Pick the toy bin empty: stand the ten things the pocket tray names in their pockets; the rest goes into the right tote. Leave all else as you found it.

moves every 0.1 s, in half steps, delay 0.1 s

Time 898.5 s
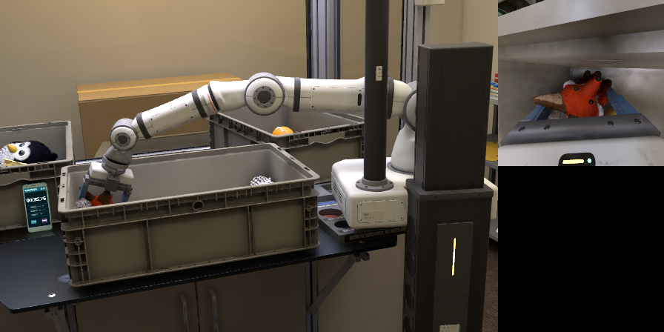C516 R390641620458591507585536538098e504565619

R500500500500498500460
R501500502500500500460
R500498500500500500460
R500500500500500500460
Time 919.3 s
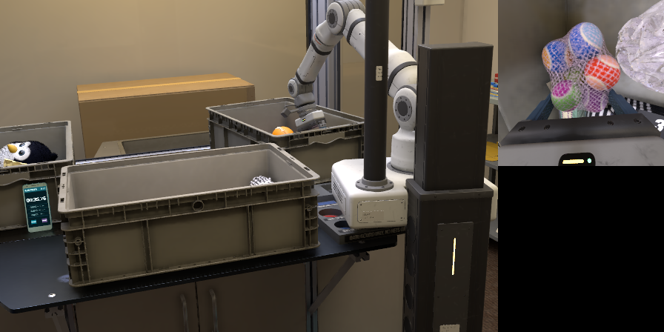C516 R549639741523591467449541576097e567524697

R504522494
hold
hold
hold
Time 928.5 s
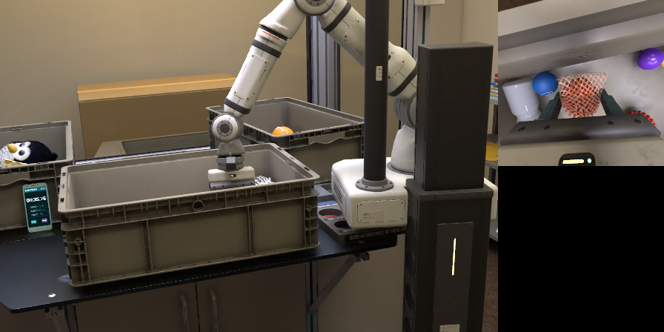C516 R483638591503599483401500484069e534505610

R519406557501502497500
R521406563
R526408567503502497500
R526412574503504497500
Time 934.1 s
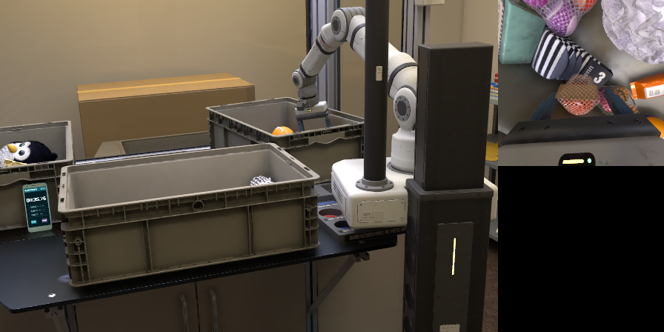C516 R551634779520598506408516536090e571529702

R472420467500504500500
R461420447501506502500
R454424431499506503500
R447430421499508503500
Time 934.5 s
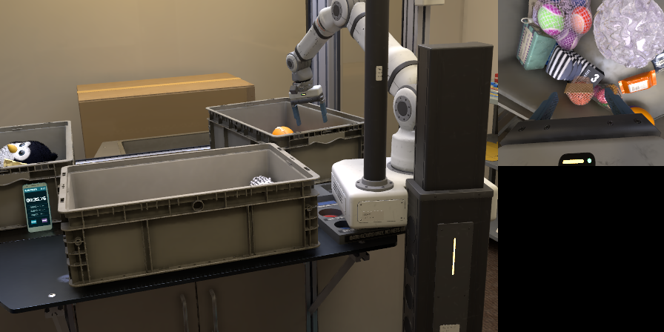C516 R545618771519598506409515539090e570518695

R443440416496510502500
R440452411497514503460
R436464406497518503460
R434476402497520503460
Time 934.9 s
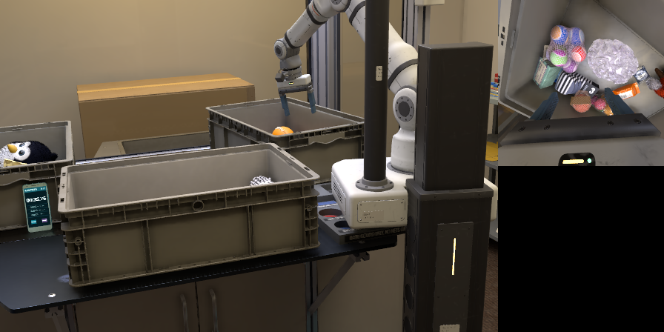C516 R533606754517598504412514546087e567507682

R432486401495522504460
R432494401495522504460
R434498400495522504460
R434500400496524506500
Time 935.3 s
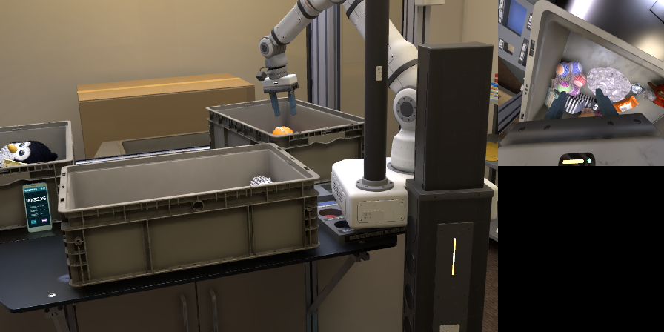C516 R520604734515599499420513558051e563501672

R434500400496524506500
R432498401495524504500
R431500399495524502500
R431500399495524502500
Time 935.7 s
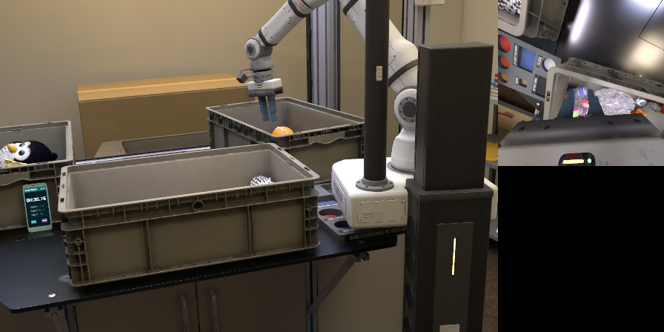C516 R506604713512599495431512571025e559498663

R434498400495522504500
R434498400495522504500
R432498401493524503500
R432500401493524503500
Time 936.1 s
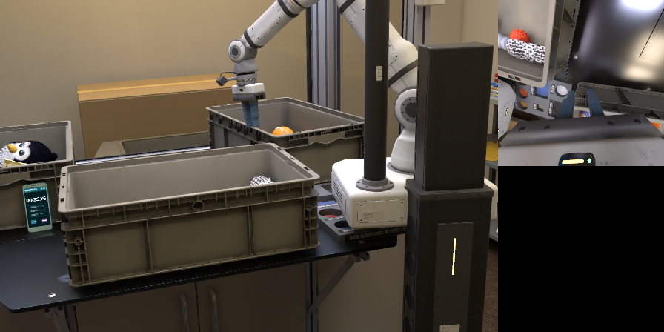C516 R492603692509599490443513581025e555497655

R432500401495524502500
R434500400495524502500
R432498401492524501500
R432498401492522501500
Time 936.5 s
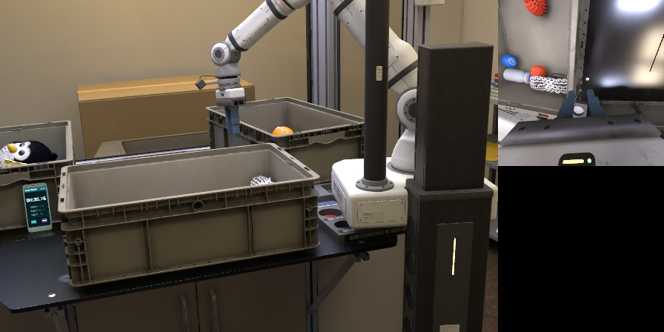C516 R479603672505599485457516589025e549497648

R432498401494522501500
R431498399494524501500
R432500401494524501500
R432498401492522501500
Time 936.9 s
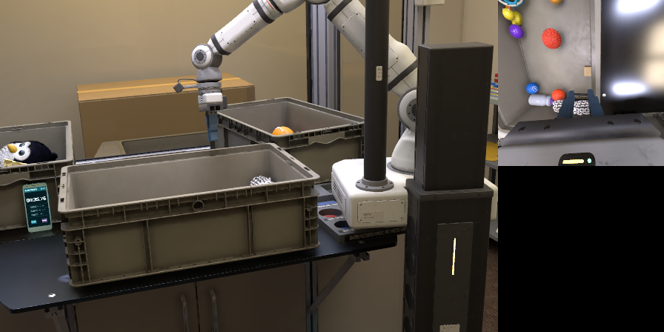C516 R465603651502598480472520594025e543500640

R432498401492522501500
R432498401492524501500
R434500400493524499500
R432500401493522499500
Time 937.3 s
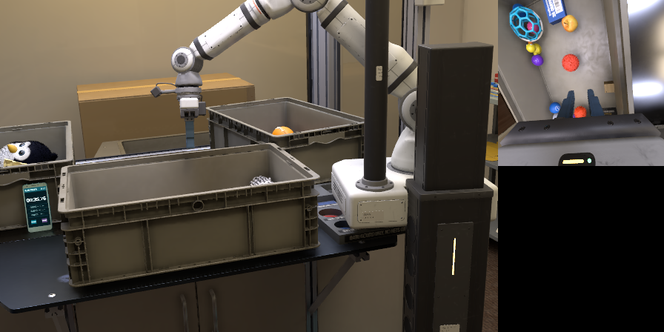C516 R451603631499597475488524596025e536504633

R432504401491522500500
R433510403491522500500
R433516405493520499500
R434524407494518501500
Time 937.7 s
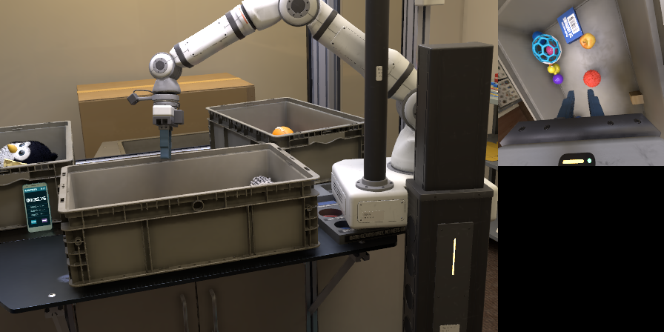C516 R437604611496596471503530595025e528512625

R437530408494516501500
R440538411494514501500
R440544415493514499500
R443550421496512500500
